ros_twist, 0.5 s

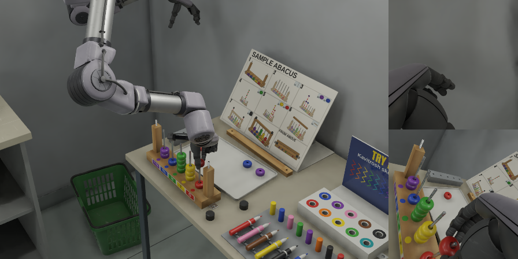R 219 -365 134, 0 0 -100, 49 87 0, 26, tips 15 26 124, 22 67 125, 5 67 125, -12 43 56, -28 40 51. L 425 337 290, 0 0 -100, -100 0 0, 96, tips 15 12 123, 26 -105 124, 5 -106 125, -16 -106 122, -40 -102 103. Base. Camera -230 -1516 1073, 29 78 -55, 93 -36 0

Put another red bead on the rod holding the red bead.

right_twist: {linear: {x: 0.000, y: 0.000, z: -0.073}, angular: {x: 0.00, y: 0.00, z: 0.00}}
right_gripper: {position: 0.029}
right_thumb: {thumb_x: -0.002, thumb_y: -0.021, thumb_z: 0.004}
right_index: {index_x: 0.000, index_y: 0.010, index_z: 0.002}
right_middle: {middle_x: 0.000, middle_y: 0.017, middle_z: 0.005}
right_ring: {ring_x: 0.000, ring_y: 0.000, ring_z: 0.000}
right_little: {little_x: 0.000, little_y: 0.000, little_z: 0.000}
left_twist: {linear: {x: 0.000, y: 0.000, z: 0.000}, angular: {x: 0.00, y: 0.00, z: 0.00}}
left_gripper: {position: 0.096}
left_thumb: {thumb_x: 0.000, thumb_y: 0.000, thumb_z: 0.000}
left_index: {index_x: 0.000, index_y: 0.000, index_z: 0.000}
left_middle: {middle_x: 0.000, middle_y: 0.000, middle_z: 0.000}
left_ring: {ring_x: 0.000, ring_y: 0.000, ring_z: 0.000}
left_little: {little_x: 0.000, little_y: 0.000, little_z: 0.000}
cmd_vel: {linear: {x: 0.000, y: 0.000}, angular: {z: 0.000}}
